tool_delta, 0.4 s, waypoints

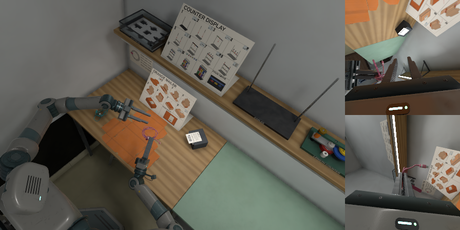R 5 1165 628, 26 -49 83, 15 87 47, 5. L -26 1168 770, 92 37 -14, 27 -34 90, 36. Base. Camera 2308, 9 82 57, 99 -11 0

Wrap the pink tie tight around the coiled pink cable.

R500500500500500500495 L530448517500456499500 B500500500
